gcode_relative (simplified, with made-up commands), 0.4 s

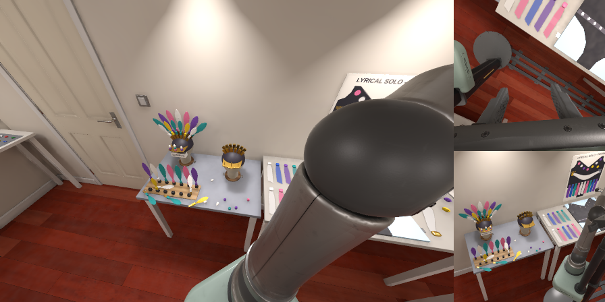R 42 -409 555, 0 0 -100, 1 -100 0, 63. Base. Head -27 40. Camera 8 111 876, 68 -35 -64, -45 -89 0

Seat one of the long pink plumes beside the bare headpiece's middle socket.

G91 G1 X76.1 Y57.1 Z-20.1 A0.9 B-1.1 C4.0 S36.2
